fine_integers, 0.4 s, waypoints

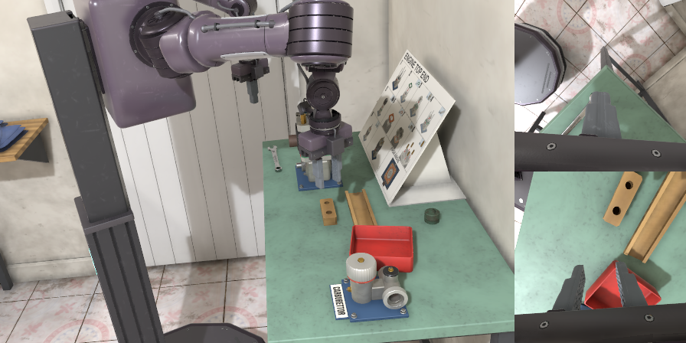R 355 -249 150, 0 0 -100, 99 10 0, 35. L 427 320 151, 0 0 -100, 97 25 0, 0. Base. Camera -166 -1191 755, 31 83 -47, 91 -41 -11
35540,-24926,15049,-21056,-23311,24,3544,42698,32039,15136,-19192,-24851,-1,0,0,0,0

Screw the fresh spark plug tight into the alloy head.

done
